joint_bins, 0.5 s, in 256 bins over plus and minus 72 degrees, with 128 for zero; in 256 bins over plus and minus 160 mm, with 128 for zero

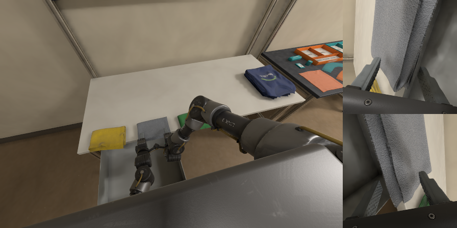R joints 61 -3 -146 82 -19 -82 75, 501 -78 832, 87 0 -50, 50 0 87, 66. L joints -7 -8 -28 81 30 -16 -94, 501 80 832, 86 0 -50, -50 0 -86, 66. Torso joints 918. Base. Head -14 54. Camera 121 -18 1603, 56 -14 -81, -25 -97 0

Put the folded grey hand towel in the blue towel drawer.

127 132 128 126 154 131 102 152 132 130 124 125 130 127 133 153 128 128 128 128 128 128
